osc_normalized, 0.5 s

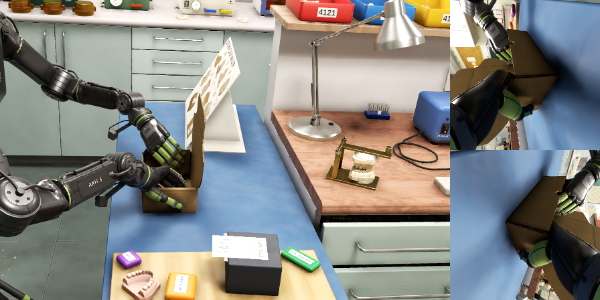R 552 -115 23, 77 -11 -63, 3 99 -13, 5, tips 12 35 123, 21 56 124, 3 54 125, -12 53 121, -28 55 109. L 553 83 39, 73 -8 -68, 3 100 -9, 27, tips 15 -25 124, 21 -70 125, 4 -64 124, -12 -65 122, -27 -67 109. Base. Camera 457 -1359 778, 15 89 -43, 99 -13 8

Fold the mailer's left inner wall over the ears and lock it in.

[-0.001, -0.002, 0.000, 0.000, 0.000, 0.000, 1.00, 0.000, 0.000, 0.000, 0.000, 0.000, 0.000, 0.000, 0.000, 0.000, 0.000, 0.000, 0.000, 0.000, 0.000, 0.000, -0.005, 0.027, -0.038, 0.112, -0.082, 0.007, 0.89, 0.002, -0.049, -0.012, -0.002, 0.028, -0.004, -0.001, 0.025, -0.004, 0.000, 0.010, 0.001, 0.000, 0.010, 0.000, 0.000, 0.000, 0.000]
